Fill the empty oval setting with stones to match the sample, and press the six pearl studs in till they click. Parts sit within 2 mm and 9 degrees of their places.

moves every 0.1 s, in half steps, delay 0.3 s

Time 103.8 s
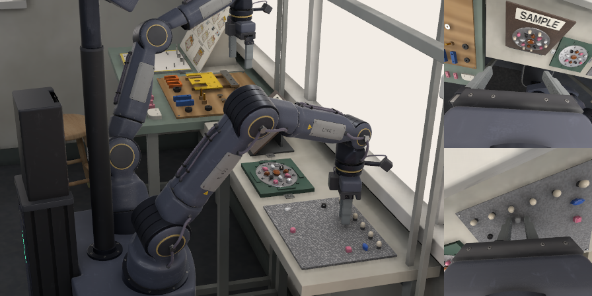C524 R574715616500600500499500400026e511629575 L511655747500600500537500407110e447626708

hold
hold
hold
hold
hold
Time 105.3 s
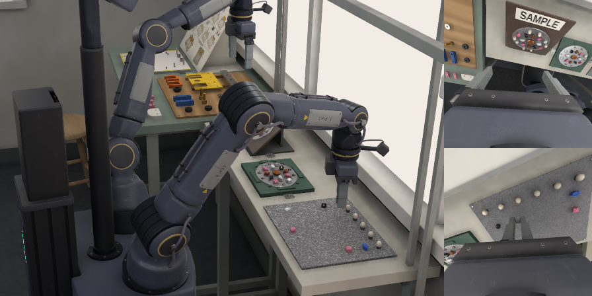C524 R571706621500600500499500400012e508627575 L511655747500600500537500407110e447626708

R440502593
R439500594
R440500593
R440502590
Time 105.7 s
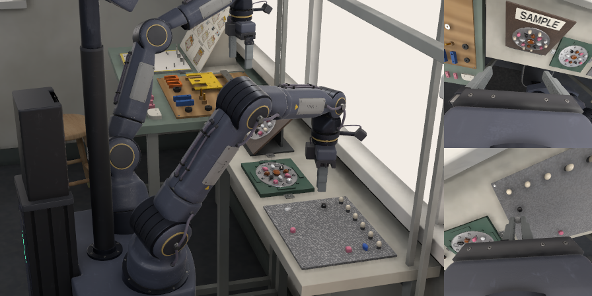C524 R558705642500600499499499400012e507627583 L511655747500600500537500407110e447626708

R439502591
R440500593
R442500591
R442502591
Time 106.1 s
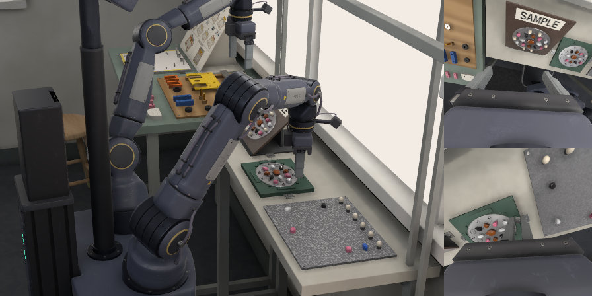C524 R546705662500600500499500400012e506628595 L511655747500600500537500407110e447626708

R444508583503502499500
R450514573
R463520557
R472524541500500500500
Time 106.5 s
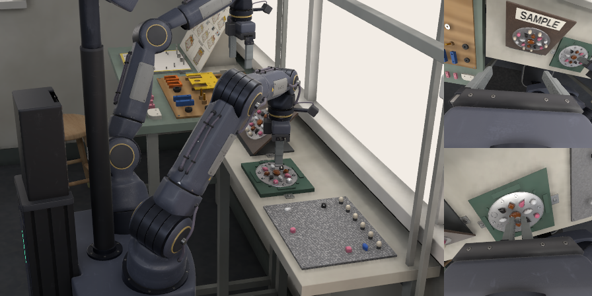C524 R534705681500600500498500400012e503631609 L511655747500600500537500407110e447626708

R486526519
R493524503
R498516496
hold
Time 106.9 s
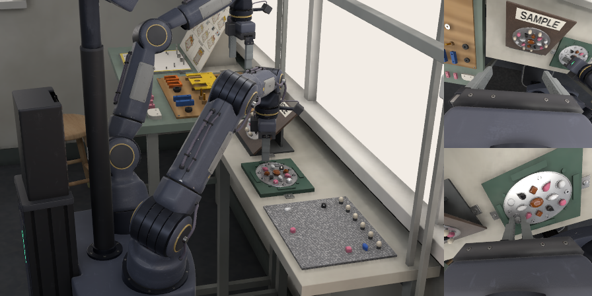C524 R528709690500600500498500400012e502634616 L511655747500600500537500407110e447626708

R499502497
hold
hold
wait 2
R499500494
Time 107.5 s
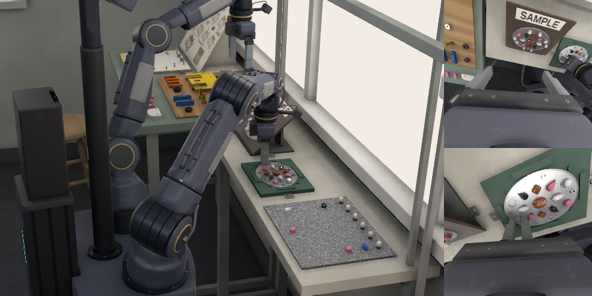C524 R528712690500600500498500400012e502635617 L511655747500600500537500407110e447626708

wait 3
R498504499
R498508499
R498512499
R498512499
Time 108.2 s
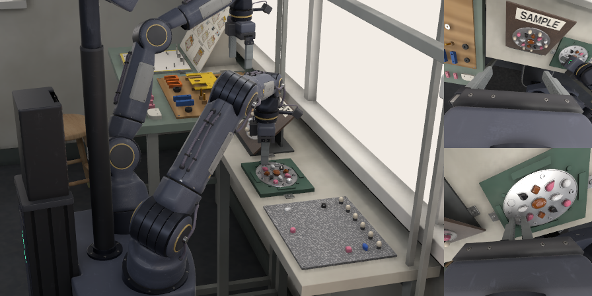C524 R528711690500600500498500400012e502634616 L511655747500600500537500407110e447626708

hold
hold
R499502497500500500510
R499502497500500500505
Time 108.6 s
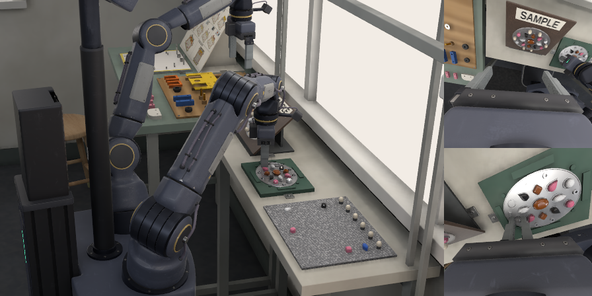C524 R528713690500600500498500400012e503635617 L511655747500600500537500407110e447626708

hold
hold
R498498496
R498478496
R499460494500500500509
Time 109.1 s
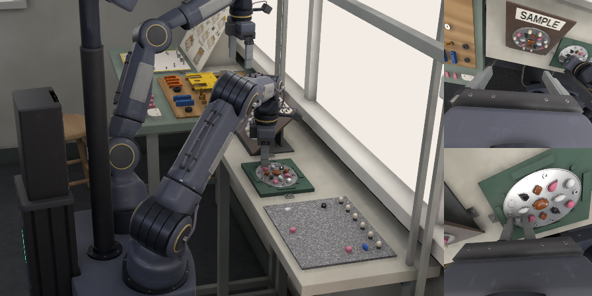C524 R528714690500600500498500400017e503635617 L511655747500600500537500407110e447626708

R501458479
R503470457500498500500
R508480430500496500500
R511490413500496500500
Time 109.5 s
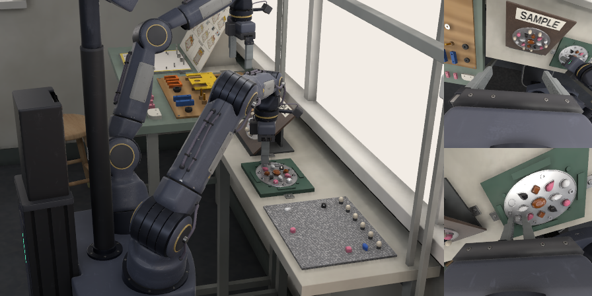C524 R528709690500600500498500400017e502634616 L511655747500600500537500407110e447626708

R514496398500496500500
R513500391500496500500e507478417
R514504389500496500500
R516504390500496500500
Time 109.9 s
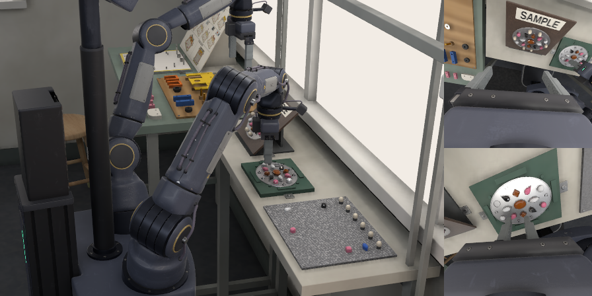C524 R530705675500600500500500400026e501626600 L511655747500600500537500407110e447626708

R514504389500496500500
R516504387500496500500
R513504391497496501500
R513504391497496501500
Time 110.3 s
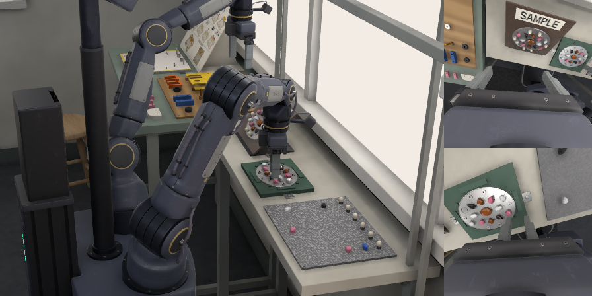C524 R533705655500600500503500400026e499623586 L511655747500600500537500407110e447625708

R514504389500496500500
R513506391500496500500
R513510400500496500500
R511514413498496499500
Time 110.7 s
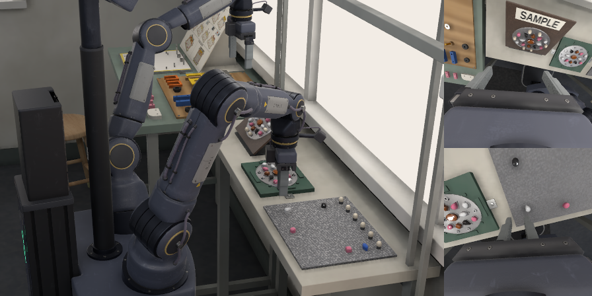C524 R537706629500600500506500400026e491620567 L511655747500600500537500407110e447625708

R508518430497496501500
R505520449
R502516473500498500500
R500506488
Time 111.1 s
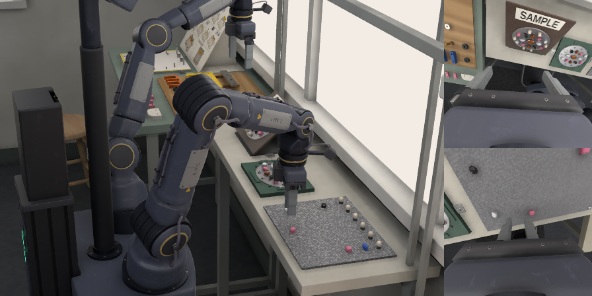C524 R540708611500600501509501400026e485619560 L511655747500600500537500407110e447625708

hold
hold
hold
hold
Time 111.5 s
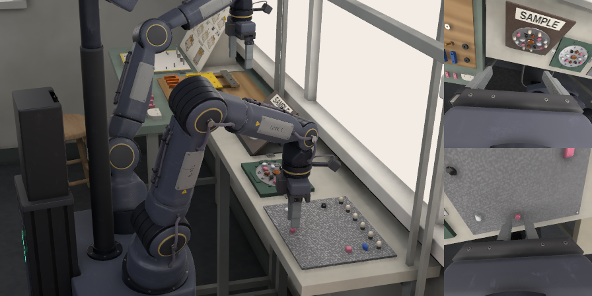C524 R541710604500600500511500401026e484619558 L511655747500600500537500407110e447625708

R497502501
R496502502
hold
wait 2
R499512497
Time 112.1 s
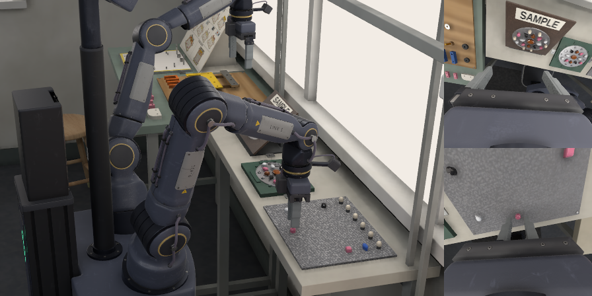C524 R541710605500600500511500401026e484619558 L511655747500600500537500407110e447625708

R499522497
R498526496
R497520498
R498512499
hold
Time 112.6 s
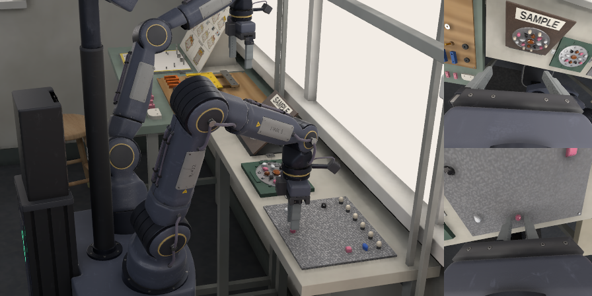C524 R541713604500600500511500401026e485619559 L511655747500600500537500407110e447625708

hold
R498500499500498500474
hold
R498502499500500500500
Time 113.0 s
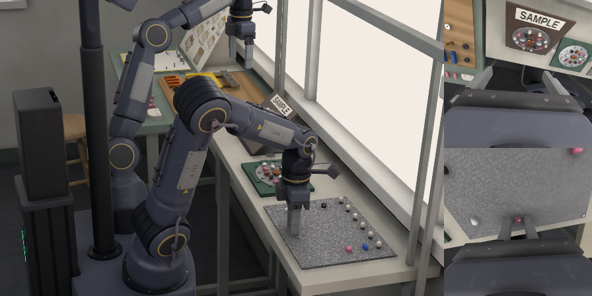C524 R541715604500600500510500401026e486620559 L511655747500600500537500407110e447625708

hold
R497500498
hold
hold
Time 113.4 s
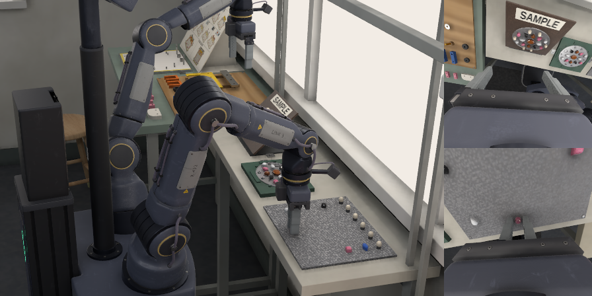C524 R541715604500600500511500401013e486620559 L511655747500600500537500407110e447625708

hold
R498478499
R498456503
R497452520500496500500
R497462543500492500500
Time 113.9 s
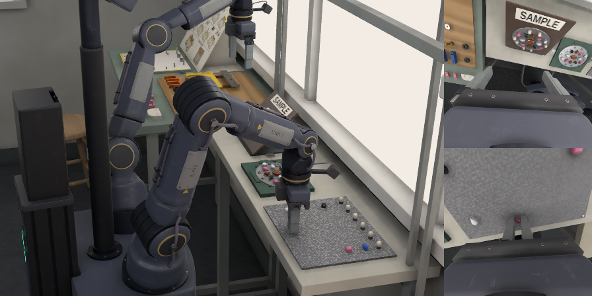C524 R541715604500600500511500401012e486620559 L511655747500600500537500407110e447625708

R496476568500490500500
R494486586500488500500
R495494600500488500500
R493498606500488500500
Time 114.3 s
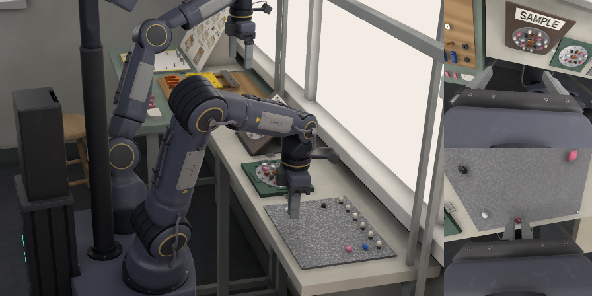C524 R541706610500600500514500401012e486619560 L511655747500600500537500407110e447625708

R493500611501486498500
R493502613503486499500
R494502612502488501500
R494502609500488500500
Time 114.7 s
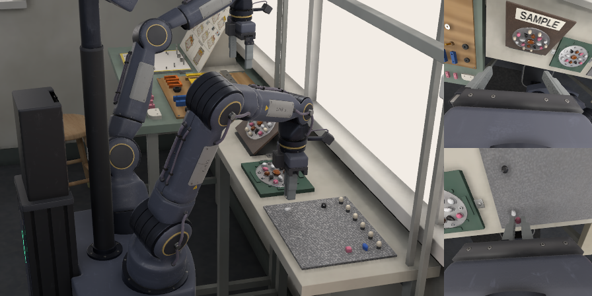C524 R540704628500600499522499402012e493620569 L511655747500600500537500407110e447625708

R493500611501488498500
R494500609503486499500
R494502609503486499500
R494504609501488498500
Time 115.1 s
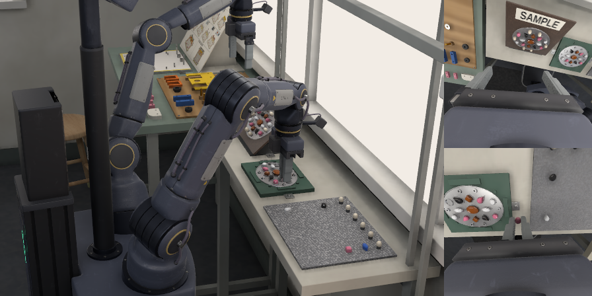C524 R539704652499600499531499405012e502624586 L511655747500600500537500407110e447625708

R495508600501488498500
R496512587500488500500
R495520570500488500500
R496526549501492498500
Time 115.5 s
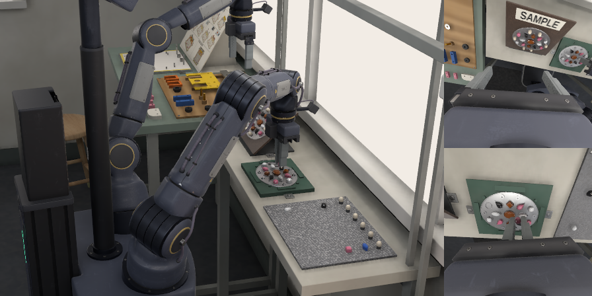C524 R538704676500600500540500408012e506631604 L511655747500600500537500407110e447625708

R497526524503496499500
R499524506
R499516497
hold
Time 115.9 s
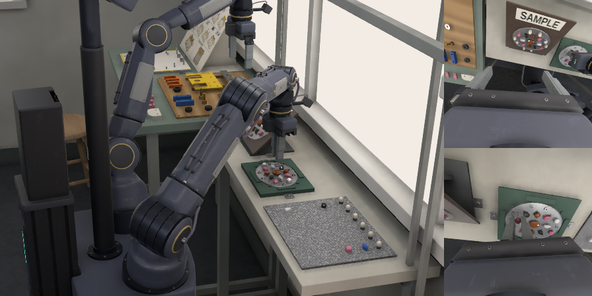C524 R537708691500600499547499412012e507639618 L511655747500600500537500407110e447625708

hold
hold
R498500496
hold
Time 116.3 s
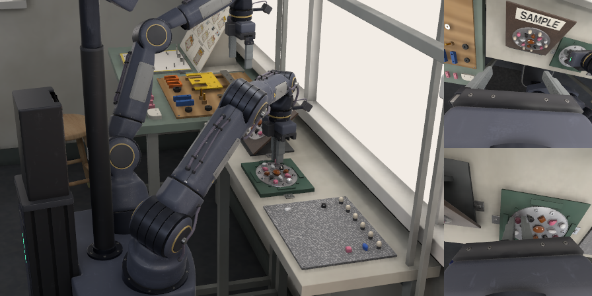C524 R537711693500600500547500412012e508640619 L511655747500600500537500407110e447625708

R497500493
hold
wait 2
R498504499
R498508499500498500500
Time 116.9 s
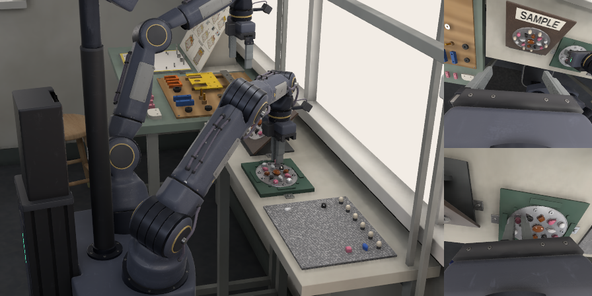C524 R537711692500600500547500412012e508640619 L511655747500600500537500407110e447625708

R499510497
R499510497
R499508497
hold
hold
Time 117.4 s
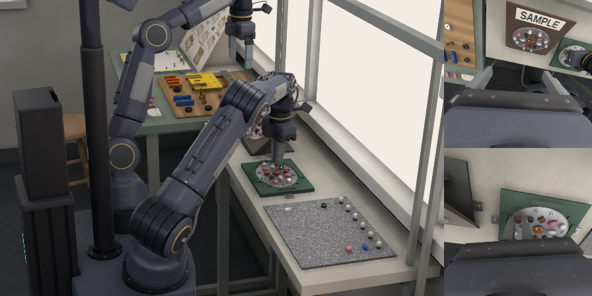C524 R537713692500600500548500412012e508640619 L511655747500600500537500407110e447625708

R497500498500500500510
R497500498500500500505
hold
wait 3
R499498497
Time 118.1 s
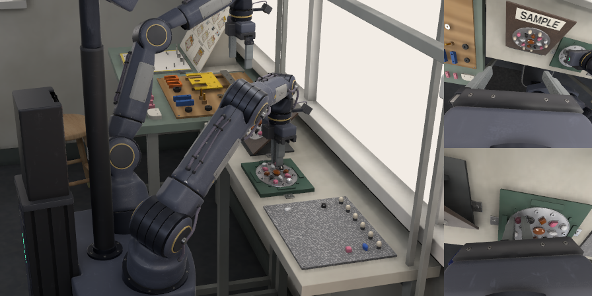C524 R537713692500600500548500412016e508640619 L511655747500600500537500407110e447625708

R499480497
R501462494501500498507
R510458480501502498500
R523468463500504500500
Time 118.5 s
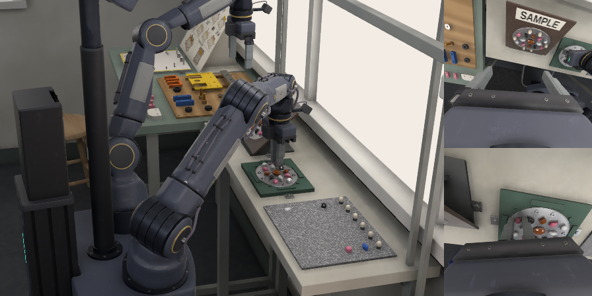C524 R537713692500600500548500412017e508640619 L511655747500600500537500407110e447625708

R538480442499506502500
R550490427500506500500
R559498416500508500500
R563502410500508500500e533500447
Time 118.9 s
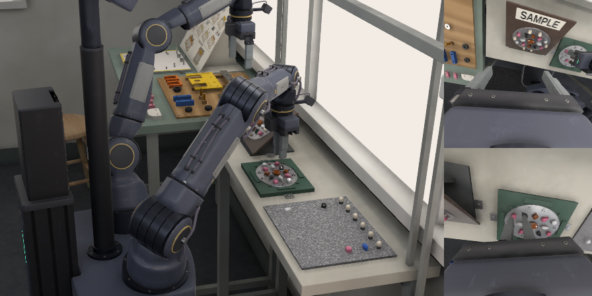C524 R541705688500600500547500411024e509637614 L511655747500600500537500407110e447625708

R565504406500508500500
R565504406500506500500
R565504406500506500500
R564506408500508500500
